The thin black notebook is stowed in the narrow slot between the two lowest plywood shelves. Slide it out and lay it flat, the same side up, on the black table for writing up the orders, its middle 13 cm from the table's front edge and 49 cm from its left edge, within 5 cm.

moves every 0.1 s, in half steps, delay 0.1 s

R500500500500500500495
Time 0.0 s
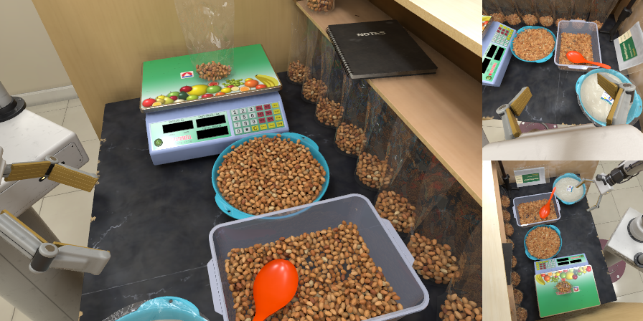C544 R451586313567572519542484411144

R511500513498494502500
R527500533495484503489
R551500557493470505500
R567500575491460504495
R580500588489454504500
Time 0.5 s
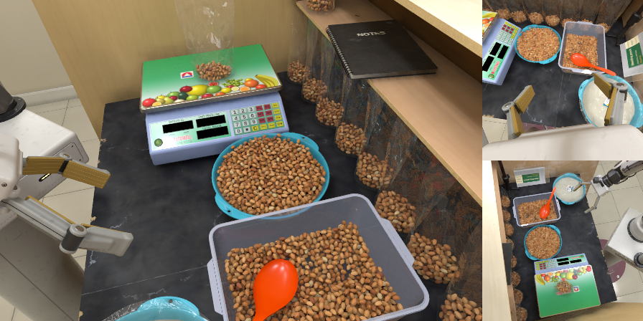C544 R457586320563574524553482417128

R587500596485452503495
R592500601483452502500
R595500604481452502495
R599500607480454499500
R601500607480456498494
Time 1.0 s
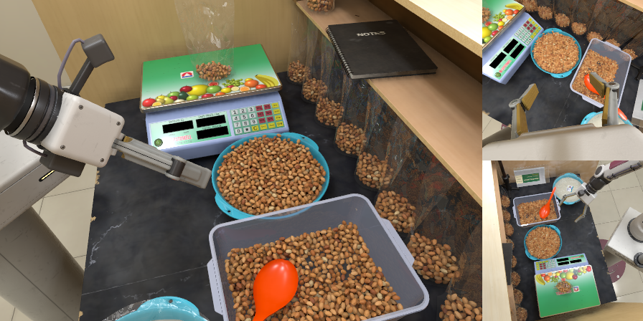C544 R475587340551579534577475441118

R603500607479458495500
R605500608479460493500
R605500608477462491500
R605500608477466491500
R605502606476468488500
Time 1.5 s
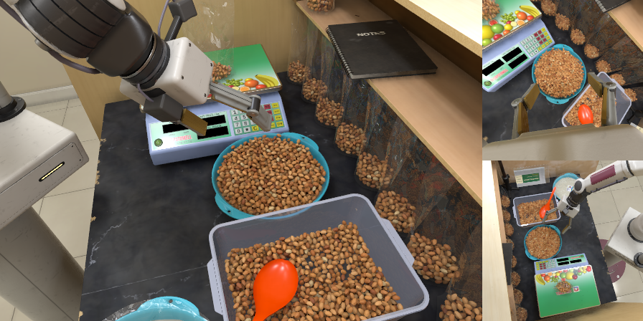C544 R495587361544583534589466469112

R607502606476472486500
R609502605477474483500
R610500603476476480500
R610500603477478476500
R610500601477480474500
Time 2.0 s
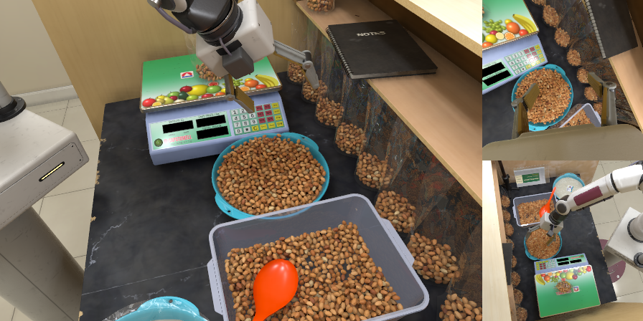C544 R516587382547584529588453492112

R613502599478484472500
R615502598477484468500
R611502589479486466500
R604504577481488465500
R593504562485490468500
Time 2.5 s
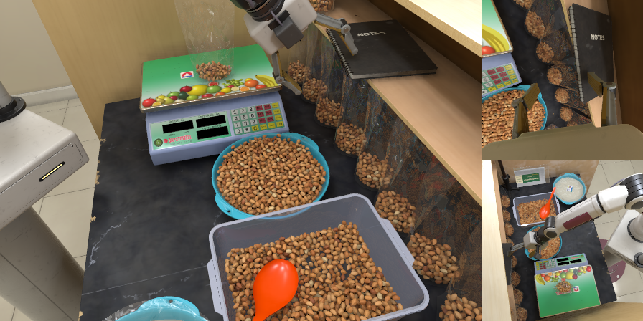C544 R538588401560577522577437510112

R578506546487492468500
R563504531490492471500
R541504518
hold
R507500504499500496500
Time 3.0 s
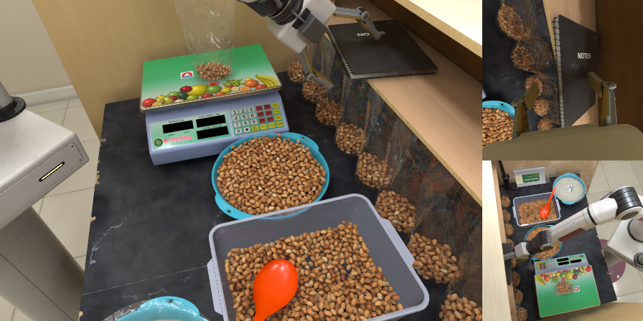C544 R549589407571568521565426518112

R502500500498500498500
hold
hold
hold
hold
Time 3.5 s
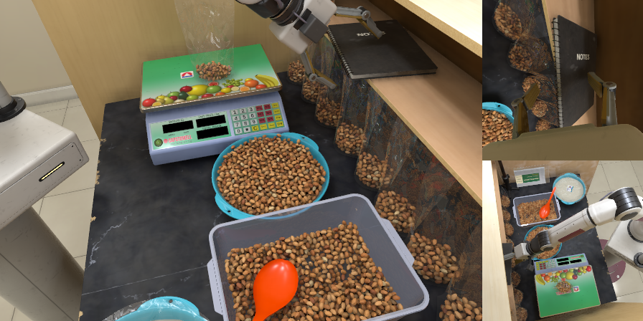C544 R550589407571567521564426519112

hold
hold
hold
hold
R498502500
R496506501
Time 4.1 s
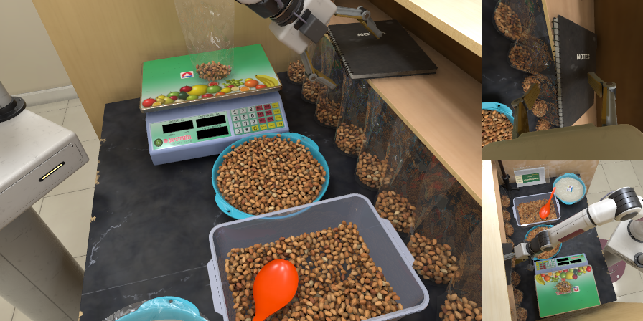C544 R549589407571567521564426519112

R494510501
R491512502
R491514502
R491514502500500500500
R496514501
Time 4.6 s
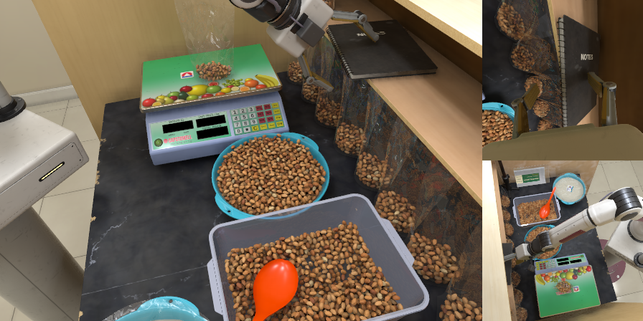C544 R548591408571567521564426519112

R498516502
R500516500
R500516500
R500518500
R500500500500500502497
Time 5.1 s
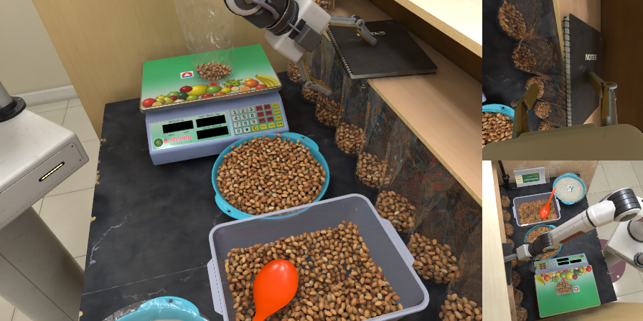C544 R548593408572566521563425518113

hold
hold
hold
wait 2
R498506500
R496512499
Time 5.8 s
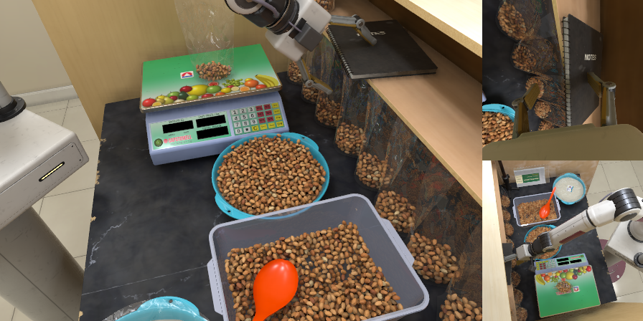C544 R548593408572566521564425518110

R488512499
R476512499500498502500
R464512498
R455510498
R457510498
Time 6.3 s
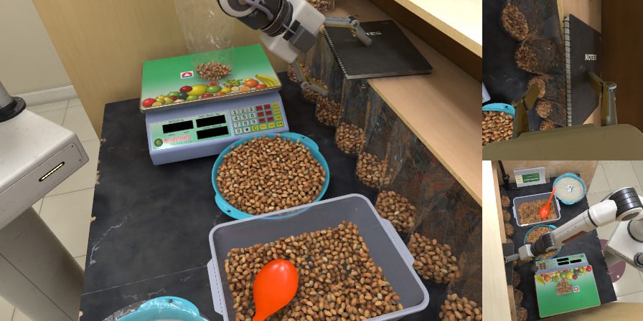C544 R544593408573565521563424518112

R462508497
R474498498
R484488498
R492486500
hold
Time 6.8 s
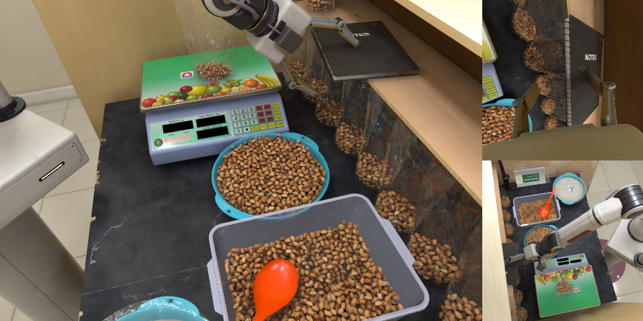C544 R539592407572567521564425519110

hold
hold
hold
R500498500504502493500
R500494500508504483500
R500490502514508473500
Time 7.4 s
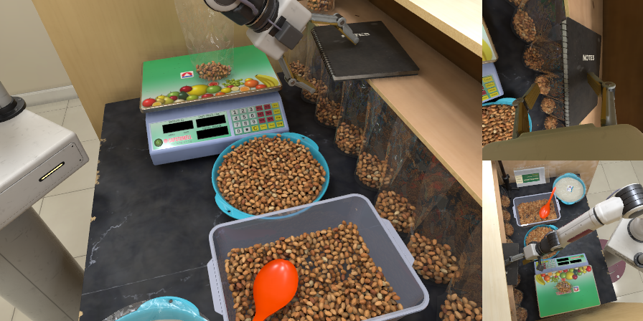C544 R539591408572566521564425519110

R502488502516512465500
R500486502515516460500
R500488500512516458486
R500486500510518455500
R500488498506518454469
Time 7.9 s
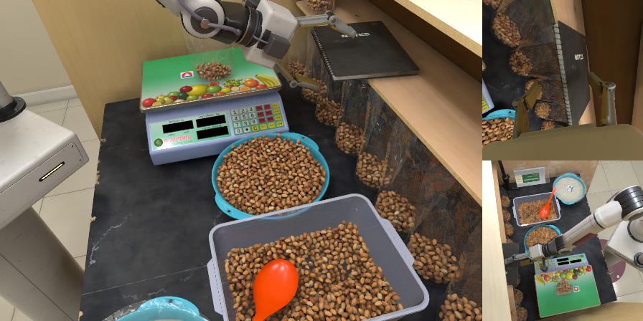C544 R539589408587544520544410505110

R500488500504518454500
R498488498502518455468
R498490498500518457500
R498490500499518459481
R500492500498516465500
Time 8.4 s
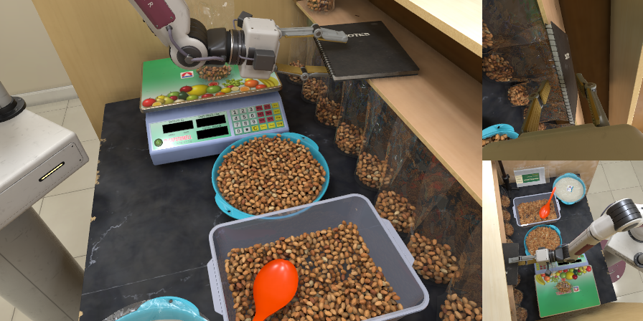C544 R539586408598516510516401499059

R498494500498512473500
R498496500498508481500
R500498500
hold
R500500500500500500460
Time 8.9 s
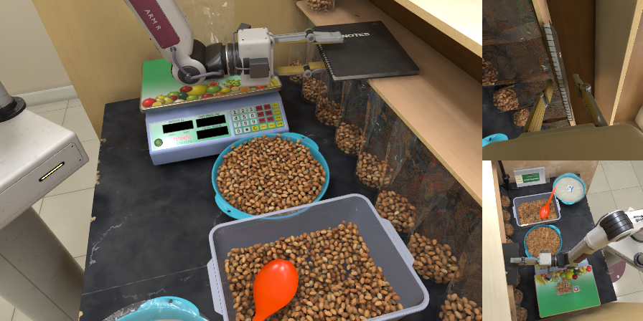C544 R539585408600500503500400500047

R500500500500500500460
R500500500500500500460
hold
R500500500500500500460
R500500500500500500474
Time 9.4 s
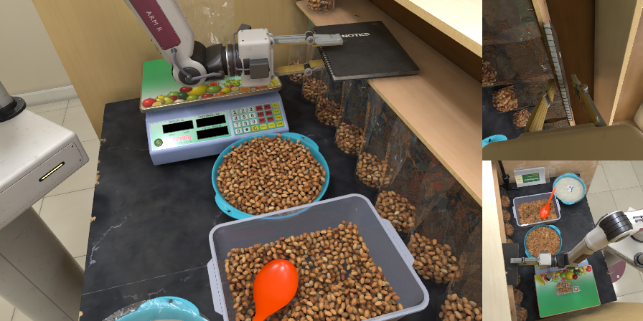C544 R539585408600500503500400500014

hold
hold
hold
hold
R483498492500498500500
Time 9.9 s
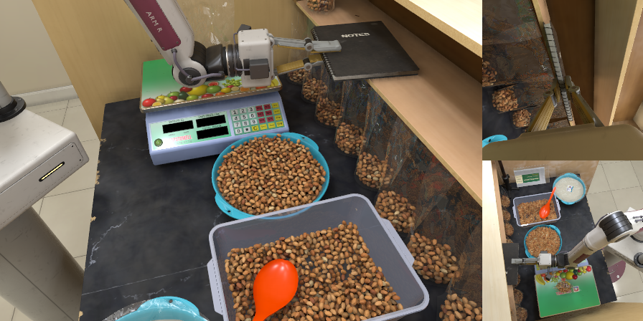C544 R539586408600500503500400500013

R465496484500496500500
R442494466500494500500
R426494455500494500500
R404494454500500500500
R383494463500508500500
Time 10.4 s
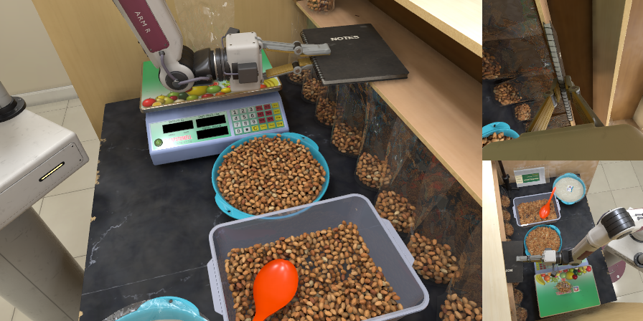C544 R530585403600501506501400500013

R368494476500518502500
R360494483499526504500
R363498473500534508500
R369502456501538513500
R384508435502542517500
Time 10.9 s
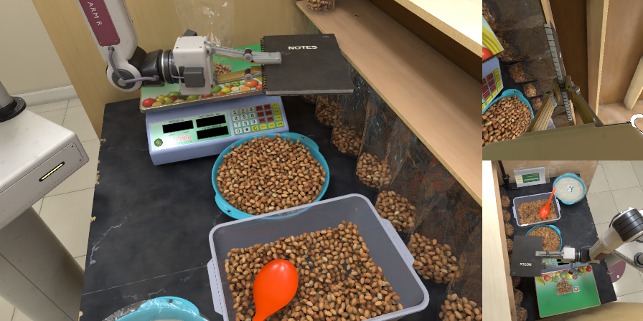C544 R504585397600505492505400500013

R399512422504544519500
R410516416507544522500
R415518415507544522500
R414520419509544523500
R415520423510546521500
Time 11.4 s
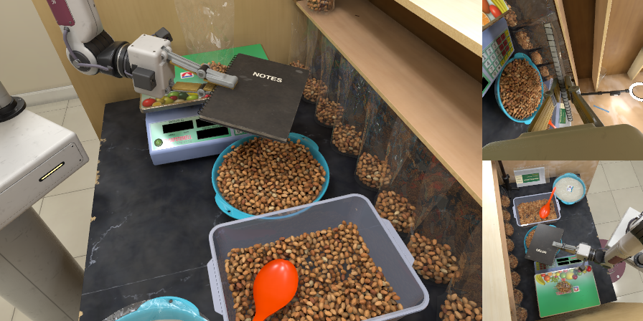C544 R487587383593518467517402494013

R414522427512546521500
R416524430514544520500
R418524428516544520500
R418524428516544518500
R418524426516544518500
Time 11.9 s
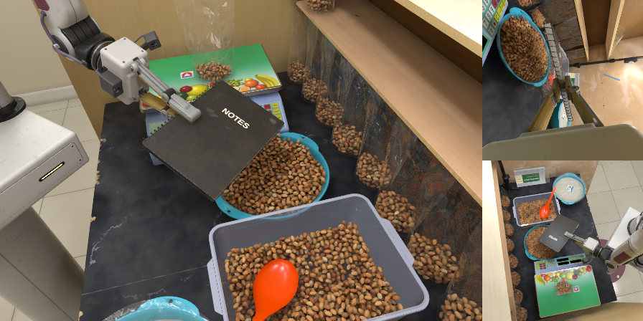C544 R469592366573536442528407477013

R418526428517544516500
R420528428519544517500
R421532433519544515500
R429540441521542515500
R439550453524538514500
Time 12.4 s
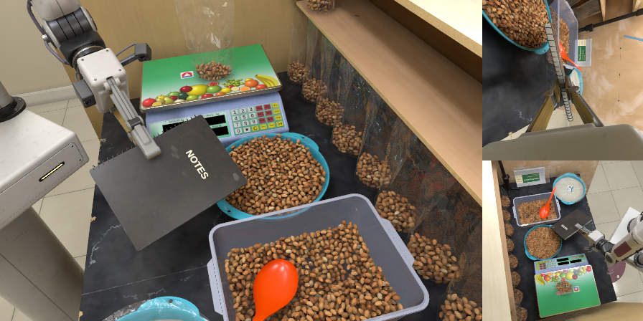C544 R453598352548552429529415457013

R454558469524532512500
R466564480523526509500
R477560491517520508500
R489552495511512505500
R494534501505506503500
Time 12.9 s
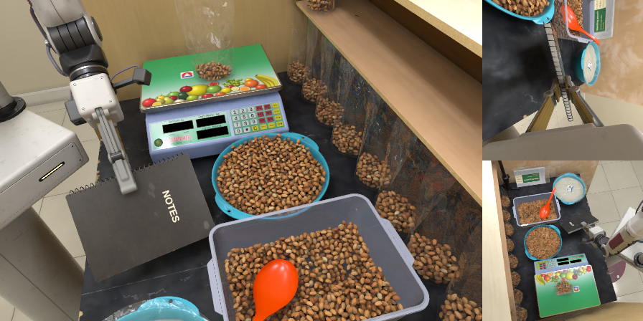C544 R445609347529566430525425439013

hold
hold
R500500500
hold
hold
R500502500
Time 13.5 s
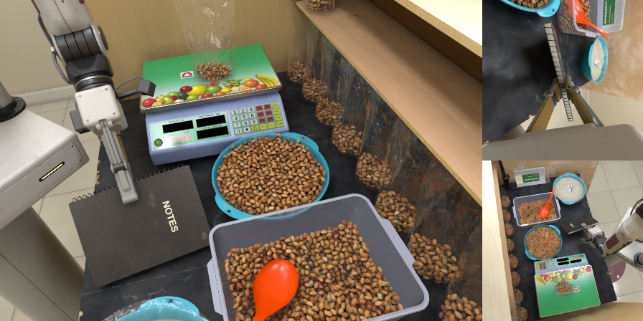C544 R444613346527567431525426437013

R500506500
R500510500
R500512500
R500514500
R500514502
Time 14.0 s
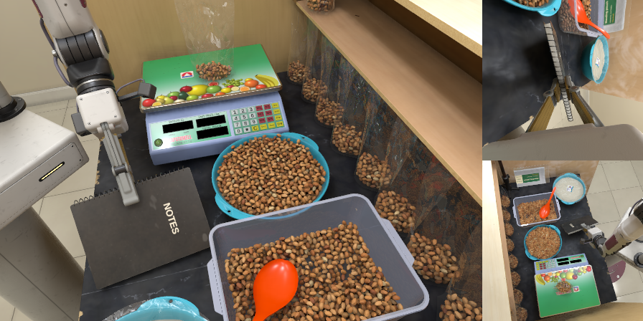C544 R444615346527567431525426438013

R500496500
hold
hold
hold
hold
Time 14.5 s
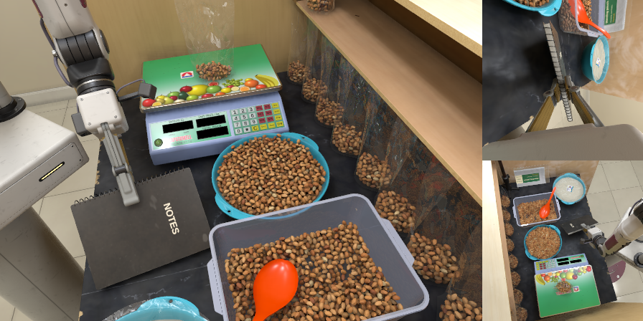C544 R444614346527567431525426437013

hold
R500500502498500500534
hold
hold
hold
hold
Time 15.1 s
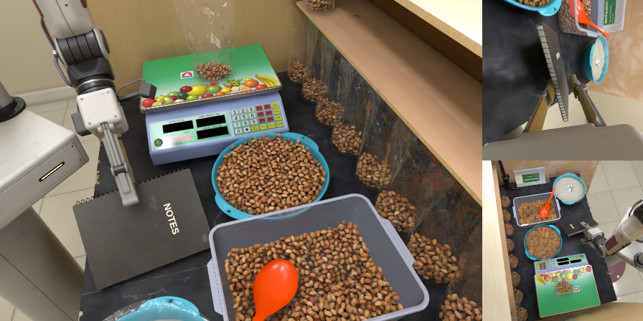C544 R444614347527567431525426438047

hold
R499506504
R495522513
R490538524
R486548534
R486552536
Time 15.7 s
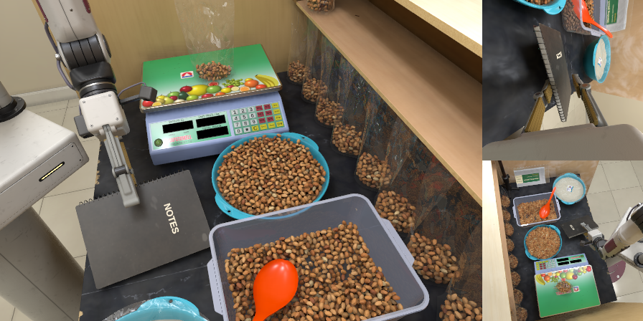C544 R443619349527567431525425438047

R487550532
R490546526
R492536519502500500500
R494526517
R492516519
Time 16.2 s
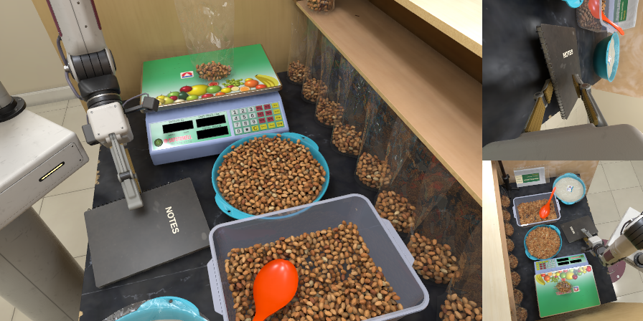C544 R441627354527567431525425438047

R490508526
R489502532
R486494536
R486484536
R486466536500500500540
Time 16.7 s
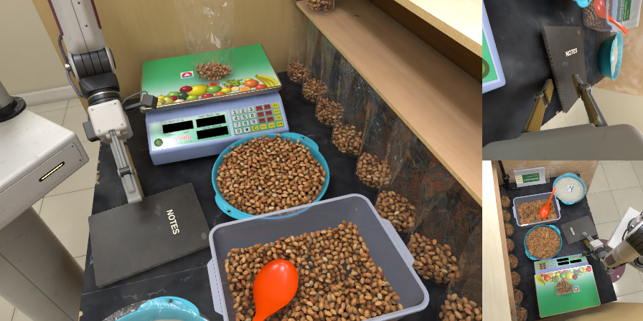C544 R439628360527567431525426438047

R489440532500500500540
R489414528500500500540
R491392523500500500540
R492390517500500500540
R495406511500502500540
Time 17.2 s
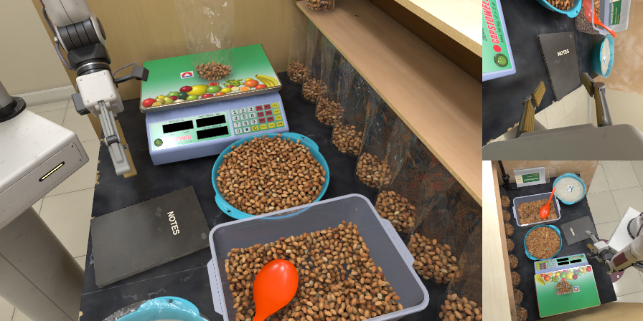C544 R436612366528567431525426438094

R496432507500502500540
R499462504500502500527
hold
R500496500498500500500
hold
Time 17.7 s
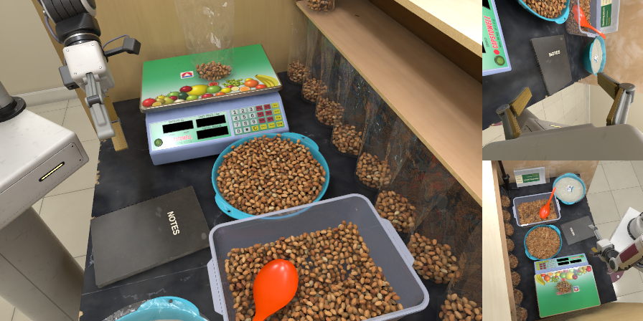C544 R436603367527567431524426437144

hold
hold
hold
hold
hold
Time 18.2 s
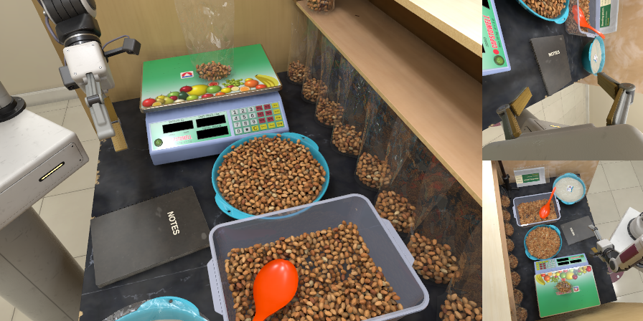C544 R436603367528567431524426438144

hold
hold
hold
hold
hold
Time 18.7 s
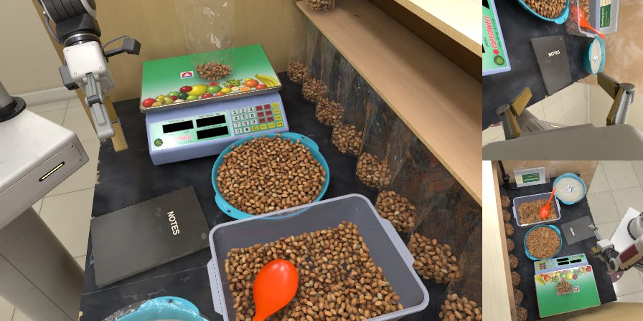C544 R436603367528567431524426438144

done
